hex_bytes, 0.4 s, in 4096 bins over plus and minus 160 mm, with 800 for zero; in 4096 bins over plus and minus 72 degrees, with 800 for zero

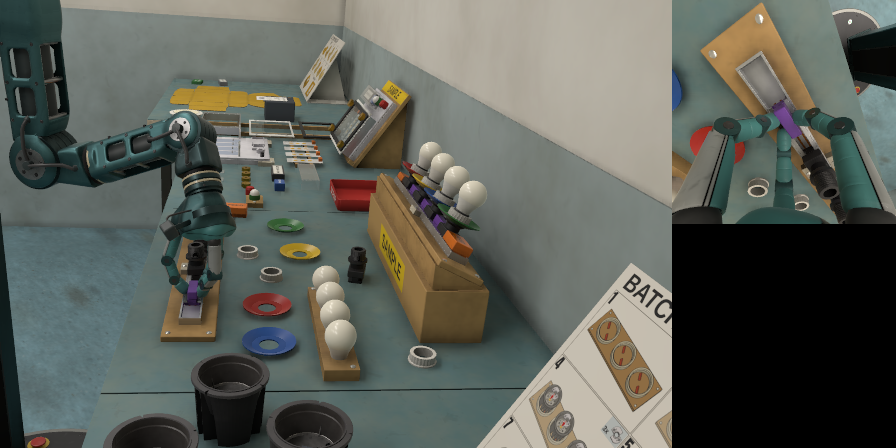R -190 481 981, -8 100 -2, -59 -3 80, 15, tips 0 -14 150, 17 10 152, -12 7 150. Base. Camera 1318, 2 34 94, 100 -7 0

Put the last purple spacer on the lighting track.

7FC80780D7FD7FF80EC8F80070E83490589984B6F3898849800800800
